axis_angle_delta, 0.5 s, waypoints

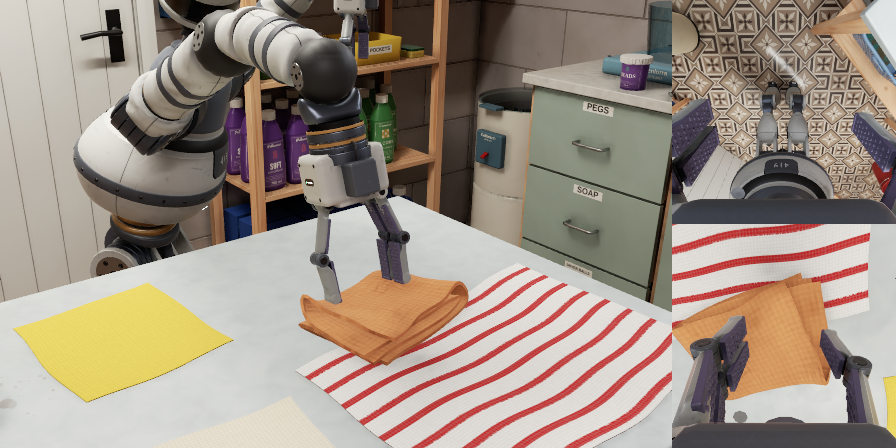R 446 -624 73, 20 -13 -97, -77 -64 -7, 70. L 344 -8 196, 0 0 -100, 0 -100 0, 120. Camera 543 -1384 451, -15 91 -38, 99 16 -1

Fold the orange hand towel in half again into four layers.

right position: -0.9 -0.8 5.1; rotation: -0.64 -0.76 -0.09 3.5
left position: 0.0 0.0 0.0
